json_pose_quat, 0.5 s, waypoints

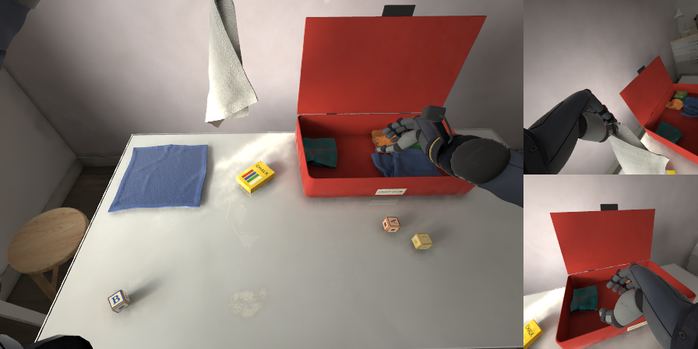R 615 -222 262, 39 53 -75, 90 -41 17, 41, tips 15 19 124, 21 75 125, 4 75 125, -13 75 122, -27 77 109. L 644 154 548, 28 -33 -90, -86 33 -39, 0, tips 13 -37 125, 17 -50 125, 4 -50 127, -13 -47 122, -28 -49 110. Base. Head 8 50. Camera 126 10 671, 64 9 -77, 14 -99 0
{"right": {"position": [0.615, -0.222, 0.262], "rotation": [0.117, -0.771, -0.531, -0.333], "gripper": 0.041, "thumb": [0.015, 0.019, 0.124], "index": [0.021, 0.075, 0.125], "middle": [0.004, 0.075, 0.125], "ring": [-0.013, 0.075, 0.122], "little": [-0.027, 0.077, 0.109]}, "left": {"position": [0.644, 0.154, 0.548], "rotation": [0.029, -0.535, 0.816, -0.218], "gripper": 0.000, "thumb": [0.013, -0.037, 0.125], "index": [0.017, -0.050, 0.125], "middle": [0.004, -0.050, 0.127], "ring": [-0.013, -0.047, 0.122], "little": [-0.028, -0.049, 0.110]}, "base": [0.000, 0.000, 0.000], "head": [0.140, 0.873]}

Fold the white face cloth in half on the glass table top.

{"right": {"position": [0.596, -0.147, 0.262], "rotation": [0.203, -0.734, -0.482, -0.432], "gripper": 0.042, "little": [-0.027, 0.078, 0.109]}, "left": {"position": [0.632, 0.151, 0.527], "rotation": [-0.055, -0.538, 0.802, -0.254], "thumb": [0.018, -0.064, 0.114], "index": [0.019, -0.036, 0.120], "middle": [0.005, -0.040, 0.122], "ring": [-0.013, -0.048, 0.122], "little": [-0.028, -0.050, 0.109]}}
